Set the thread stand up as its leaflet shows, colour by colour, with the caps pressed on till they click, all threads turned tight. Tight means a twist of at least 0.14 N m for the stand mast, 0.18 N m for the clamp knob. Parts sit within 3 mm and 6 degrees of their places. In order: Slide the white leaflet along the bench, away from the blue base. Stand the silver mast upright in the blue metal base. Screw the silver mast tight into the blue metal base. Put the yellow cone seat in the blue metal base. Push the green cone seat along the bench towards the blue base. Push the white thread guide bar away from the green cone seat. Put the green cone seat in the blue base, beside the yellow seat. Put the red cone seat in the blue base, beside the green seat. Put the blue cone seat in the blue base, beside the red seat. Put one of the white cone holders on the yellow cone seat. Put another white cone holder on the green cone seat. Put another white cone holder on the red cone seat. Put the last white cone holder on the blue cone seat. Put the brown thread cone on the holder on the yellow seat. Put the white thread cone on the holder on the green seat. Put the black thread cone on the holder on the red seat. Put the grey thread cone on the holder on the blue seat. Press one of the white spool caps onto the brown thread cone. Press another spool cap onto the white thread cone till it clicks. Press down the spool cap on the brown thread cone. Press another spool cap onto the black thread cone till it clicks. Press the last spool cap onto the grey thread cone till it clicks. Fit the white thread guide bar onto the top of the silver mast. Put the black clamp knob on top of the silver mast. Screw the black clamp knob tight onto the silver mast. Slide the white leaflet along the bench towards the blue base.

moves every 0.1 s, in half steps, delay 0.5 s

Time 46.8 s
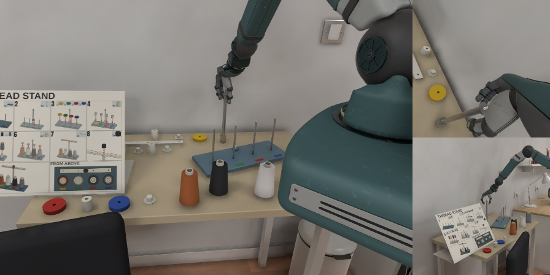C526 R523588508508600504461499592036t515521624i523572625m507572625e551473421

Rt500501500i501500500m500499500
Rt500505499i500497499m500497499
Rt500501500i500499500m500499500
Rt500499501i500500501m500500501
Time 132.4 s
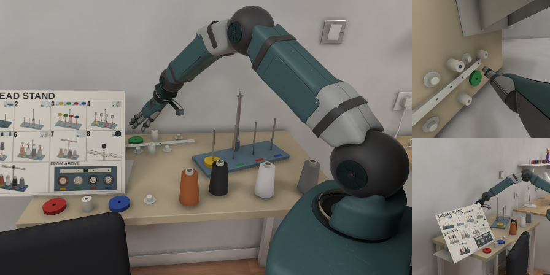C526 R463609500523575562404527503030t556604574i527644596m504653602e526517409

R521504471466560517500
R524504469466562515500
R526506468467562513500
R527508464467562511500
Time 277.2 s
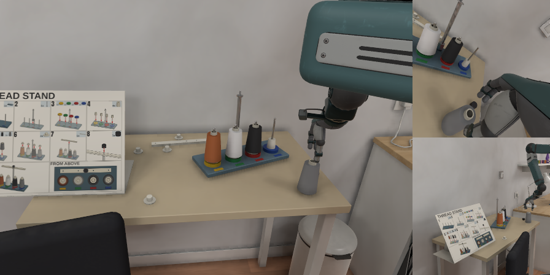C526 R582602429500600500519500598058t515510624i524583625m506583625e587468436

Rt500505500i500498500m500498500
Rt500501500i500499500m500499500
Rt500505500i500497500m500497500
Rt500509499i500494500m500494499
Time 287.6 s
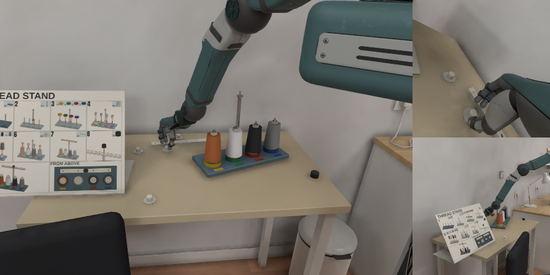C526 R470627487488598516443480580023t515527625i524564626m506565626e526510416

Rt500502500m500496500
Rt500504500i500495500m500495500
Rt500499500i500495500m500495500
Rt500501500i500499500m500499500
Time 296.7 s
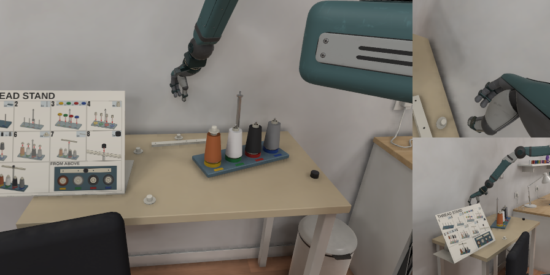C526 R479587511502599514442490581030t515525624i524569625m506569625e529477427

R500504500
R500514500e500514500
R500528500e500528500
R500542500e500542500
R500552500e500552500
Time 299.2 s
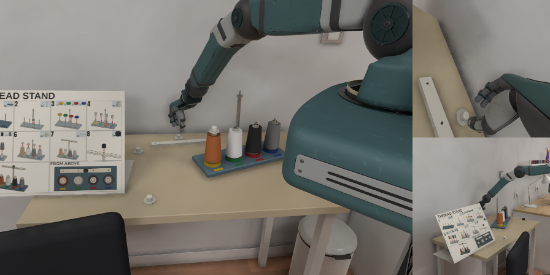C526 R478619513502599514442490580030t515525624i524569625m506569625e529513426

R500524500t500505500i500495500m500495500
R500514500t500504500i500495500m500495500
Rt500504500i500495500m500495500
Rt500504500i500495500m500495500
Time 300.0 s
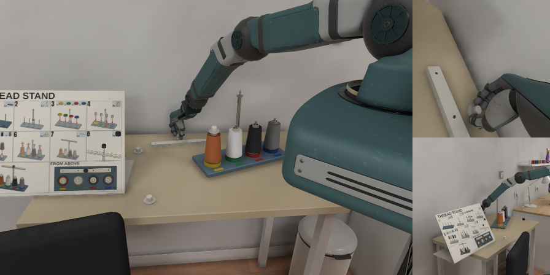C526 R478629513502599514442490580015t515531624i524561625m506561625e530524425

Rt501510497i499496498m500494498
R500496500m500495498
R503480497
R511458493
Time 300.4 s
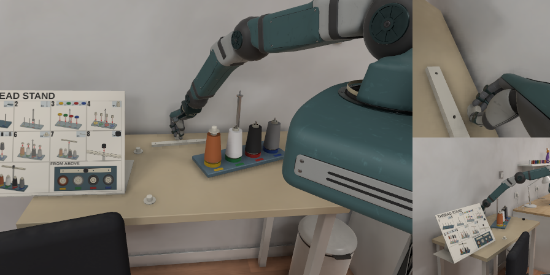C526 R478629513502599514442490580011t515533625i524558626m506560625e530524425

R528438477
R550432456500504500500
R566432440500506500500
R574436432500506500500t502512496i499495498
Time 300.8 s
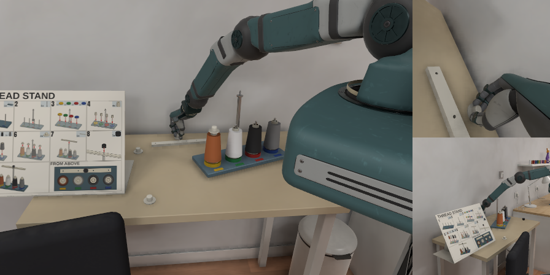C526 R478628513502599514442490581010t515533624i524558625m506558625e530522426

R579440431498506499500t502513496m500495498
R581442432498506499500
R579442431498508499500t502513496
R579442431498508499500
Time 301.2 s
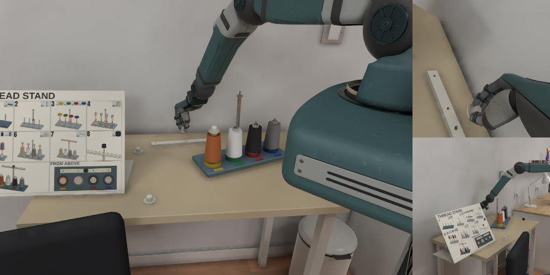C526 R487615505502599515443489582010t515533624i524558625m506558625e531498427

R579442431498508499500
R581444432499508498500
R578446433498508499500
R573450438498510499500
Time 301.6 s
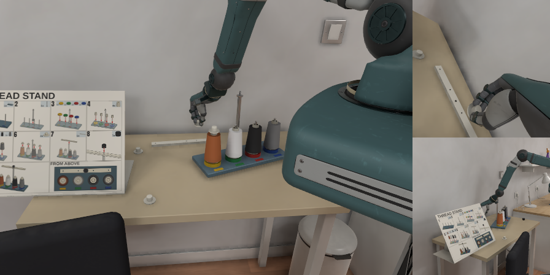C526 R503603491503599515447488584010t515533624i524558625m507558625e537476424

R561466447498508499500
R550486458498506499500
R533510474498504499500
R519524487
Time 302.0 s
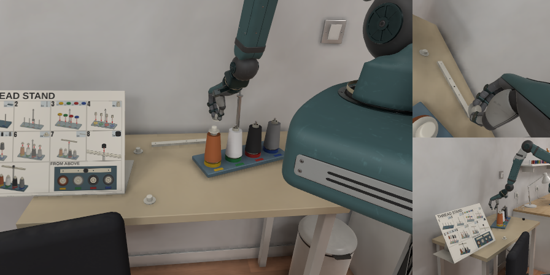C526 R518591477504599515452489587010t515533624i524558625m507558625e545459417

R510522495
hold
R502500501500500500500
hold
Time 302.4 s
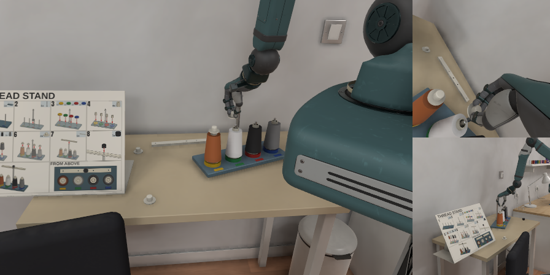C526 R528587468504599514457489589010t515533624i524558625m507558625e550453414

hold
hold
R498506499501496496500
R498510501504490493500
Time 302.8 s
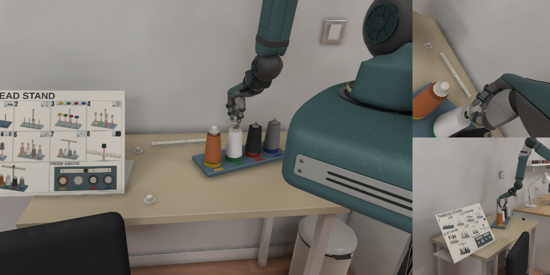C526 R529590467505599514457489590010t515533624i524558625m507558625e550455415

R498516501504492493500
R500518500
R500518500501498498500
R500518500
R499522502t503514495
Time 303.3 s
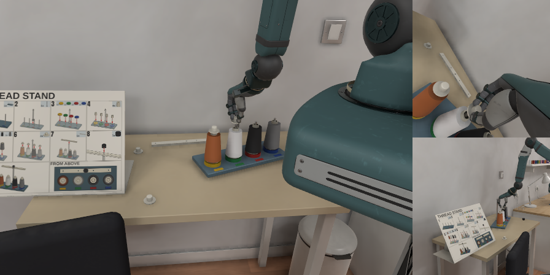C526 R529591467506599515455490589010t515533624i524558625m507558625e549456416

R499516502
R500518500
R500524500
R499528502
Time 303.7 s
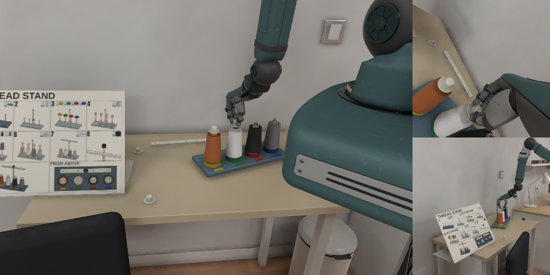C526 R529594467508598516452490587010t515533624i524558625m507558625e548459418

R502530501t502514496i499495499
R502532501
hold
hold
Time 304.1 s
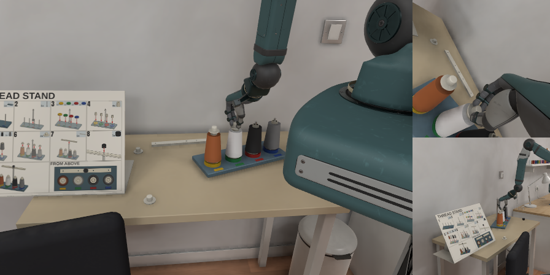C526 R529595468508598517452489587010t514533624i524557624m507558625e548460419

R502520501
R502510501
R502502501
R502496501
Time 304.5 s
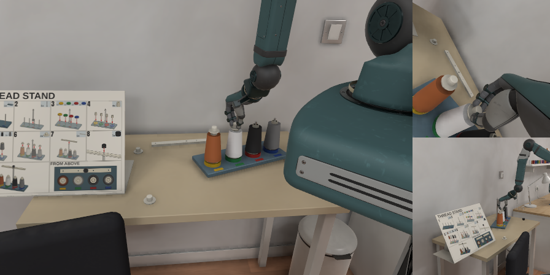C526 R529596468508598517452488587010t513532624i524556624m507558625e548461419

R502494501
R499494502t502511497i498496499
R499498502t501508498i498497499m500496498
hold
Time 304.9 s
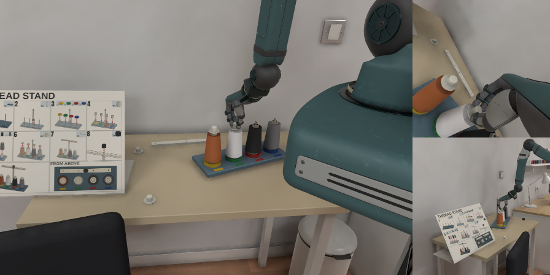C526 R529595468508598517452489587010t514533624i524556624m507558625e548460419

Rt501510497i499495498
Rt501509498i500496499
R500498500
R500488500
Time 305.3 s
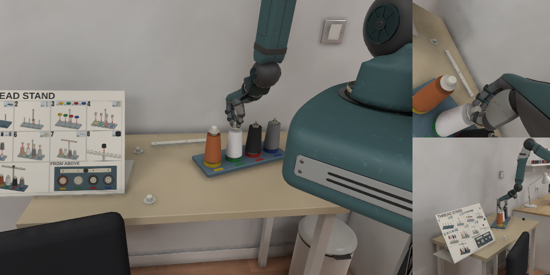C526 R529595467508598516452490587009t515534624i524557625m507558625e548459418

R502478501499502502500
R502480501499504504500
R502488499497506503500
R502492499496506505500
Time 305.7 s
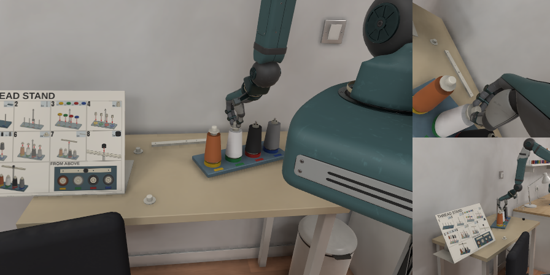C526 R529594468508598516452490587009t515533624i524557625m507558625e548459418

R502494501498506506500
R500496500499504504500
Rt500508497
R500500500
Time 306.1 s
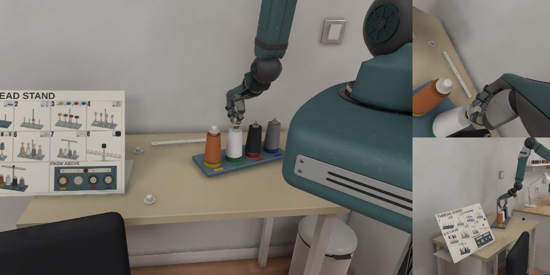C526 R529591468507598516453489588009t515533625i524557625m507558625e549456416

hold
hold
R500500500501496498500
R498500499502494494500
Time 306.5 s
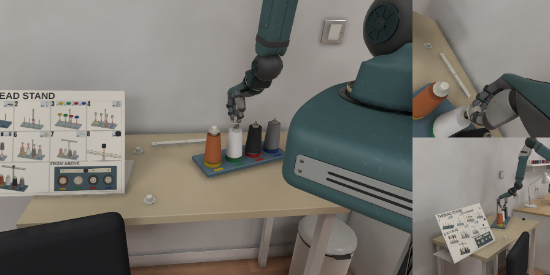C526 R529590467505599514457489590009t515533625i524557625m507558625e550455415

R498500499504492495500
R498500499504494495500
R500500500
R499500502501498498500
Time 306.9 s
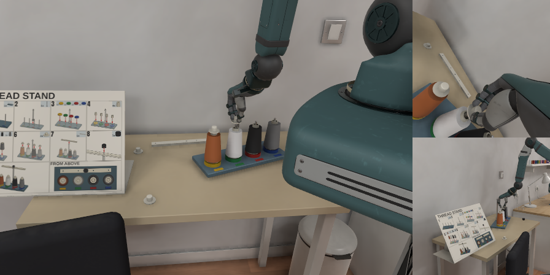C526 R529590467505599514457489590009t514533624i524557625m507558625e550455415

hold
hold
hold
R501506498499502502500
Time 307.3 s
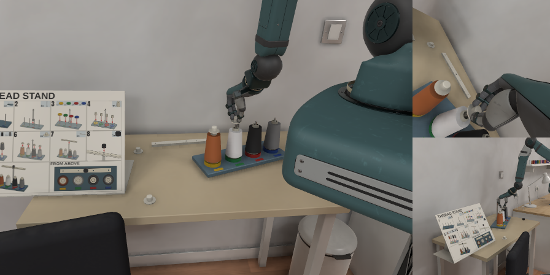C526 R529590467508598516452489587009t514533624i524557625m507558625e549455415

R501512498501502502500
R500518500
R500518500
R498518499
R500518500
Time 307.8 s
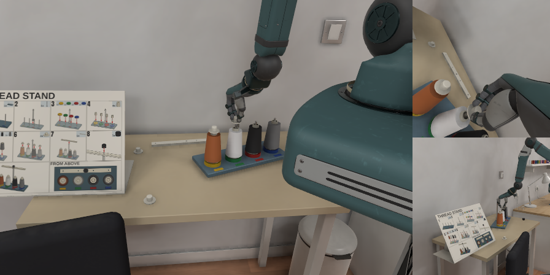C526 R529590468508598516452489587009t514533624i524557625m507558625e549455416

R499520502m499497499
R500516500
R501522498t501510497m499496498
R500528500t502511497i499496498m500495498
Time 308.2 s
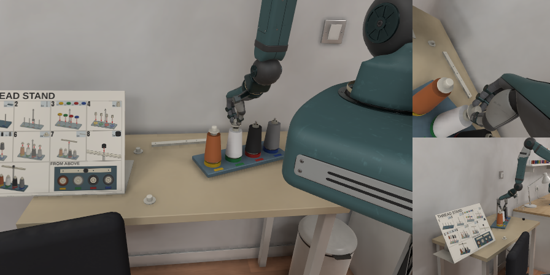C526 R529593467507598517452488587009t514533624i524557625m507558625e548458418

R502534501t504513497m500494498
R502538501t504514496i499497499
R502540501
hold
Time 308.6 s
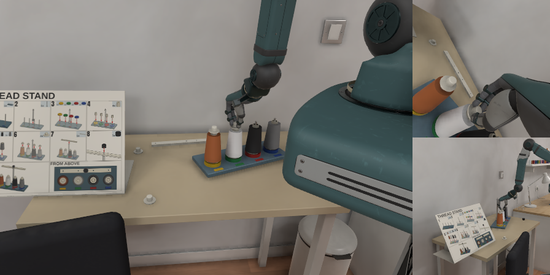C526 R529595467507598518453488587010t513533624i524556625m506559625e548460419

hold
R502524501
R502510501
R501502502
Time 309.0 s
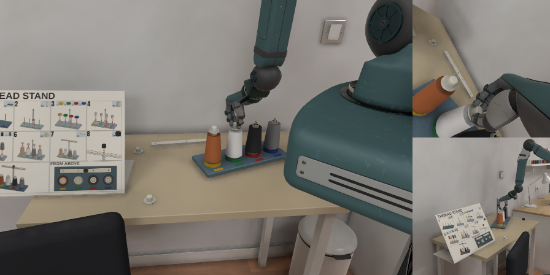C526 R529596467506598518453487587009t511533624i524556624m506558625e548461419

R504496501
R504494501
R502492501i499496499m500494497
hold
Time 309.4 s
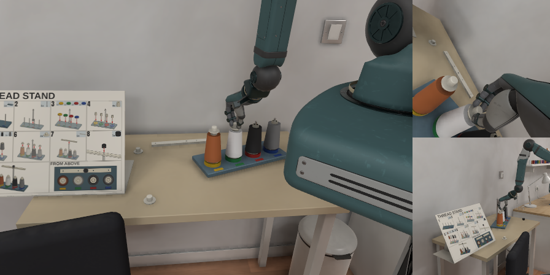C526 R529596467507598518453487587009t511533624i524556624m506559625e548460419

hold
Rt502511497i498494498
hold
Rt501508498i499496499m499495498
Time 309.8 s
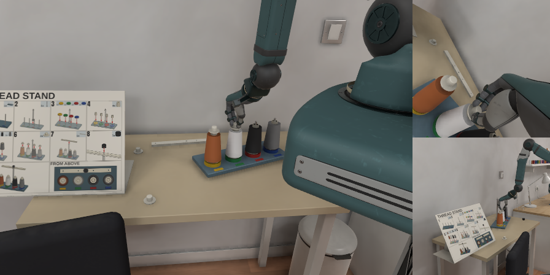C526 R529595467507598517453489587009t513534624i524557625m506559626e548460418

Rt501503499i500499499m500498499
Rt500499500i501501500m500501500
Rt500497500i500504500m500504500
Rt500496500i500506500m500506500
Rt501493500i500509500m500507500
Rt502496500
hold
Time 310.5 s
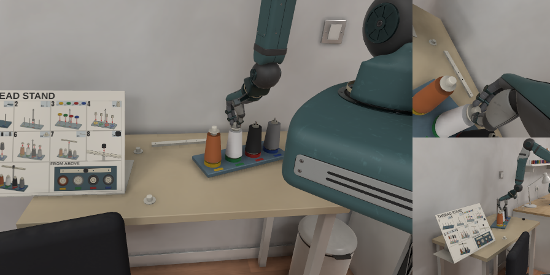C526 R529595467507598517452488587010t513533624i524557625m506559626e548459418

hold
hold
hold
hold
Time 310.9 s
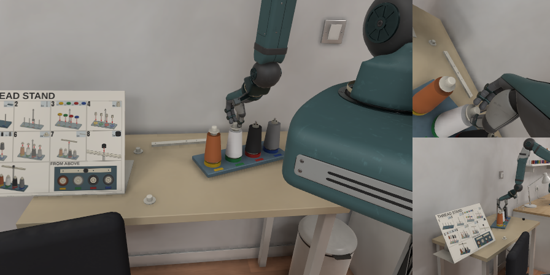C526 R529594467507598517452488587022t513528624i524564625m506566626e548459418

R492486498498500501500
R481472492495500503500t501498500i500502500m500502499
R461466482490500505500
R443472473483502508500m500502500
R436484471481502509500
R439494474481502507500
